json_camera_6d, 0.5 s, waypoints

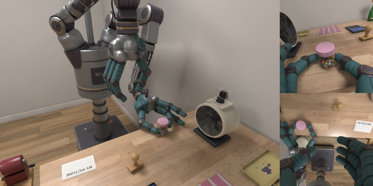R -46 -14 704, 0 89 45, -85 24 -48, 68, tips 0 -50 232, 37 47 235, 0 47 235, -37 47 234. L 114 174 839, 42 61 -68, -91 31 -29, 51, tips 0 42 231, 37 -124 232, 0 -37 233, -37 -124 232. Camera 567, 0 -89 -45
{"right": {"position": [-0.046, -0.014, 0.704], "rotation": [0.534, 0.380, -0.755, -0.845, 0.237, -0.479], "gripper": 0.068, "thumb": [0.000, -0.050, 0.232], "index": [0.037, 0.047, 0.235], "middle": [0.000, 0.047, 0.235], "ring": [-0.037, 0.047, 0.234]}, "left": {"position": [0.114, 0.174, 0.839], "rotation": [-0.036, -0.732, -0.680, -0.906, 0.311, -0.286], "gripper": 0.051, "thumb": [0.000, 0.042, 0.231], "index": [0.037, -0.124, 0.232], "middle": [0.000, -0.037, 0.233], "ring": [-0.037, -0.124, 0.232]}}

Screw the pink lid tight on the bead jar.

{"right": {"position": [-0.045, -0.014, 0.704], "rotation": [0.535, 0.380, -0.755, -0.845, 0.238, -0.479], "gripper": 0.068, "thumb": [0.000, -0.049, 0.232], "index": [0.037, 0.047, 0.235], "middle": [0.000, 0.047, 0.235], "ring": [-0.037, 0.047, 0.234]}, "left": {"position": [0.114, 0.174, 0.839], "rotation": [-0.037, -0.732, -0.680, -0.906, 0.312, -0.286], "gripper": 0.038, "thumb": [0.000, 0.043, 0.231], "index": [0.037, -0.125, 0.232], "middle": [0.000, -0.036, 0.233], "ring": [-0.037, -0.124, 0.232]}}
